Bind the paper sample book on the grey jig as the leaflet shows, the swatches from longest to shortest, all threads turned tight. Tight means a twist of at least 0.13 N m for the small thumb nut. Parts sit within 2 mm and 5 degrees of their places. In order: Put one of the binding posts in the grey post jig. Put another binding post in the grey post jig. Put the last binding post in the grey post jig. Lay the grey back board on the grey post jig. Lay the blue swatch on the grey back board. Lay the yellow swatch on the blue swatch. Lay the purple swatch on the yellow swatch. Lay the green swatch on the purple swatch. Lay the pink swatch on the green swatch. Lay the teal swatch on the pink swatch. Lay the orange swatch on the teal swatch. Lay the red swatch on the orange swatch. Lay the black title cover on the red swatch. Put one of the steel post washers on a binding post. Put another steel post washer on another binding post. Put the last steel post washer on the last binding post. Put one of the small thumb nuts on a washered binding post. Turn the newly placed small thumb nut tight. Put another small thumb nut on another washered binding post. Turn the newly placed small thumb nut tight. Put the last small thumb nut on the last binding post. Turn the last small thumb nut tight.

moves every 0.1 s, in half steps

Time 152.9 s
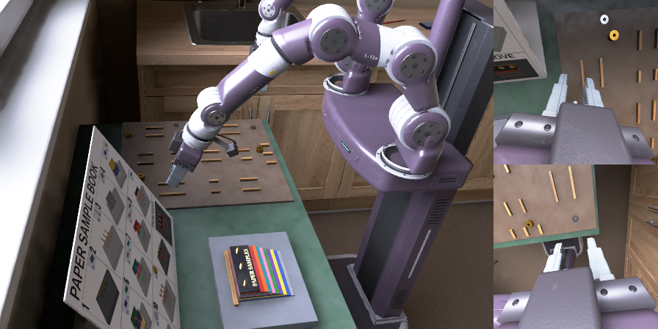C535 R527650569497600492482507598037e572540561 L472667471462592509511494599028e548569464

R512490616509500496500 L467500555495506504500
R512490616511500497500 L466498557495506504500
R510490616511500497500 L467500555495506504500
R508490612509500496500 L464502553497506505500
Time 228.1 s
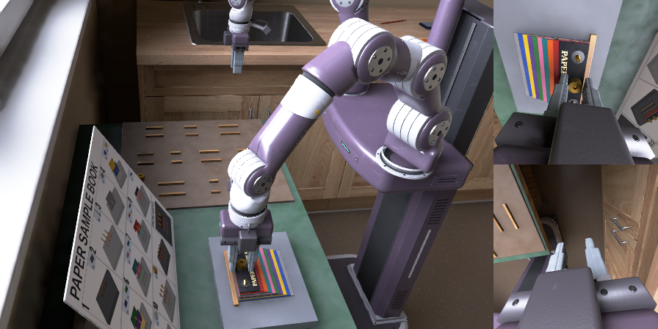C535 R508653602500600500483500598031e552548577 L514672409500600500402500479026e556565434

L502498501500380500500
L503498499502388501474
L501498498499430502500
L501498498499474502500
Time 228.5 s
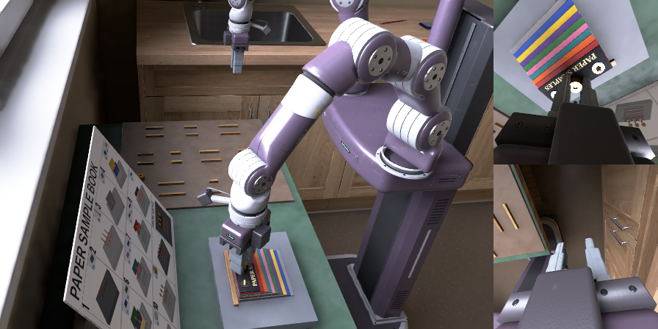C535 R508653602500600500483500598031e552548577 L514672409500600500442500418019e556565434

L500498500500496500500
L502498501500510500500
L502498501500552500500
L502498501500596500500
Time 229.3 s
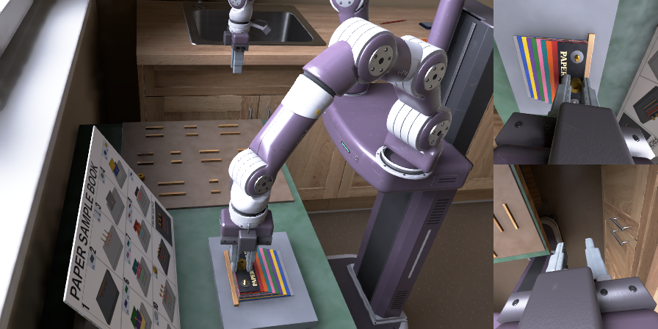C535 R508653602500600500483500598031e552548577 L514672409500600500400500506019e556565434

L500498500498622499500
L500498500500620500500
L501500498500620500500
L501500498498620499500
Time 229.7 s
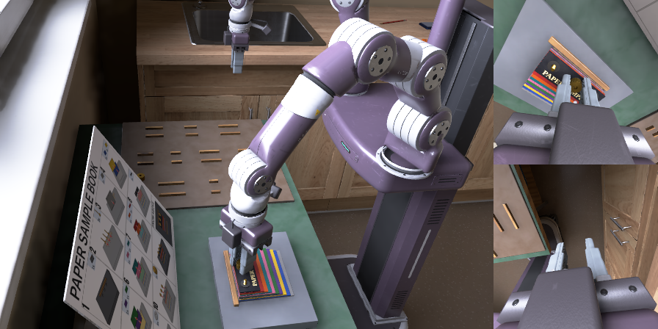C535 R508653602500600500483500598031e552548577 L514672409500600500442500581019e556565434

L500498500498620499500
L500498500500622500500
L501500498500620500500
L503500499499620502500
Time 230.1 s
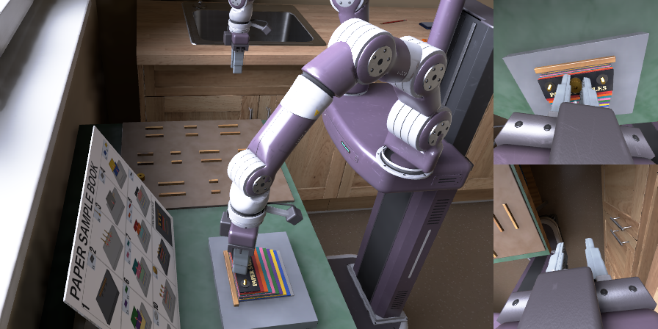C535 R508653602500600500483500598031e552548577 L514672409501600500527499596019e556565434

L502500501499622502500
L500500500497620501500
L500500500498620499500
L501500498500622500500
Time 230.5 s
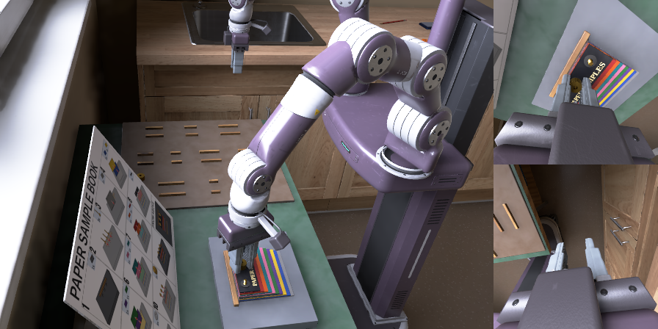C535 R508653602500600500483500598031e552548577 L514672409501600500592499539019e556565434

L501500498500622500500
L500500500499620502500
L500500500499620502500
L500500500499612502500
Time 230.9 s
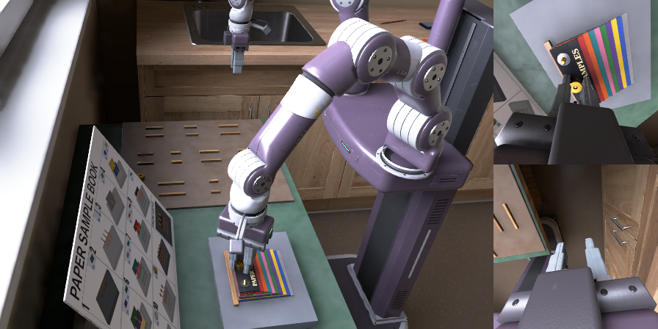C535 R508653602500600500483500598031e552548577 L514672409501600500587499451019e556565434

L500500500500570500500
L501500498500526500500
hold
hold
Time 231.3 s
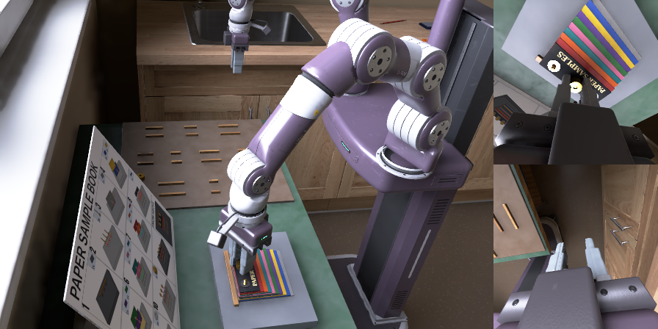C535 R508653602500600500483500598031e552548577 L514672409501600500568499427019e556565434

L502500501499498502510
L502500501499500502507
hold
L503498499
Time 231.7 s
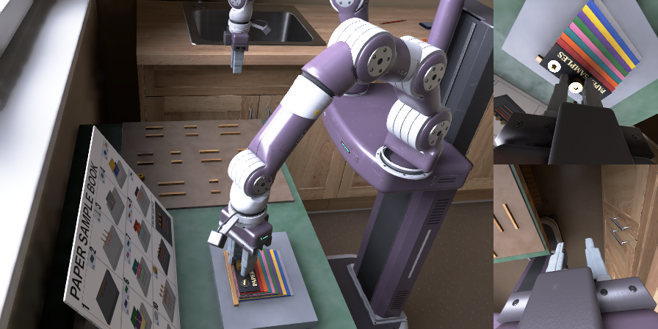C535 R508653602500600500483500598031e552548577 L514672409500600500568500427026e556565434

L503498499500490500500
L503498499500450500500
L502498501500406500500
L502498501502384501500
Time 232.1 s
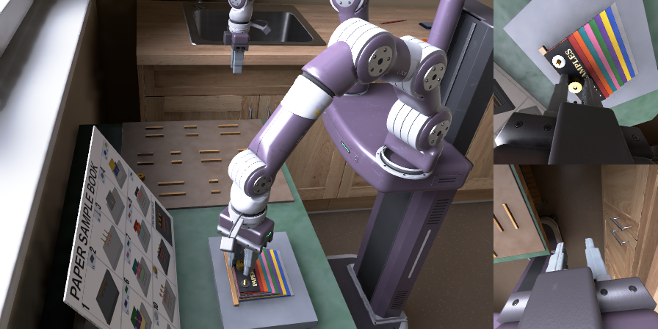C535 R508653602500600500483500598031e552548577 L514672409500600500589499455026e556565434

L502498501501380503500
L502498501500380500500
L502498501500380500500
L500498500500380500500
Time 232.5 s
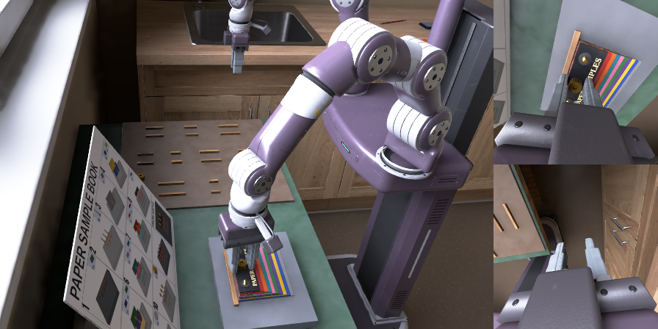C535 R508653602500600500483500598031e552548577 L514672409500600500591500542026e556565434

L503498499500378500500
L503498499502380501500
L503498499501380503500
L502498501500380500500
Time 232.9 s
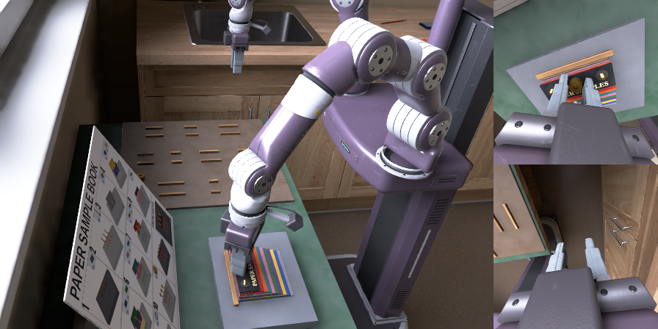C535 R508653602500600500483500598031e552548577 L514672409500600500524500597026e556565434

L502498501500380500500
L500500500502380501500
L502500501502380501500
L503498499500378500500
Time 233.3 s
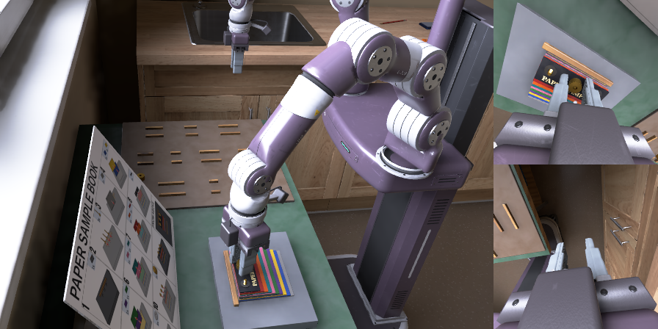C535 R508653602500600500483500598031e552548577 L514672409500600500439500579026e556565434

L503498499499380502500
L502498501499380502500
L502498501502380501500
L500498500502380501500
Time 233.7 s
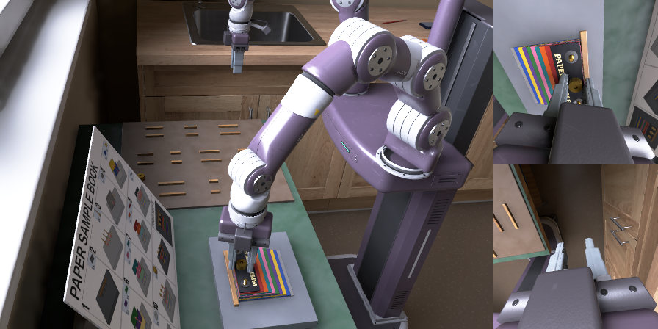C535 R508653602500600500483500598031e552548577 L514672409501600500400501502026e556565434

L501498498499380502500
L502498501499380502500
L502498501501388503474
L502498501502428501500
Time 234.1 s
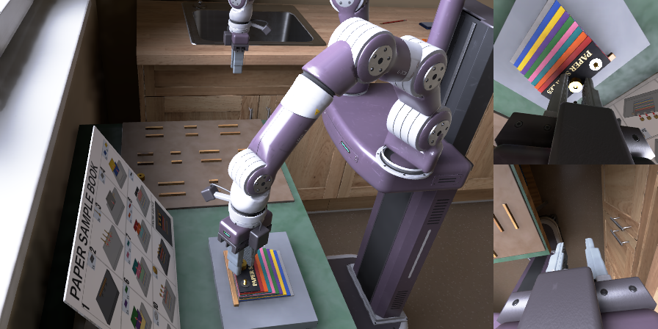C535 R508653602500600500483500598031e552548577 L514672409500600500434500425026e556565434

L503498499500474500500
hold
L502500501500508500500
L502500501500550500500
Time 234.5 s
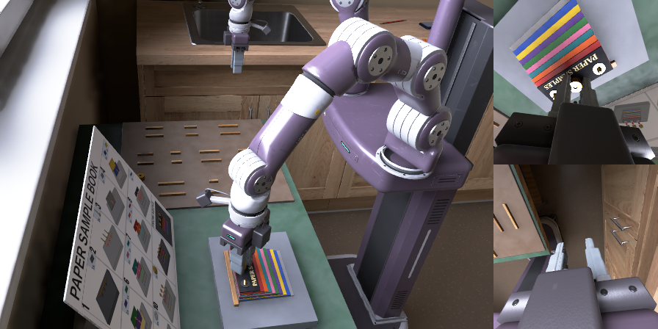C535 R508653602500600500483500598031e552548577 L514672409500600500442500418018e556565434

L503498499500596500500
L503498499500616500500
L503500499498620499500
L502498501498620499500
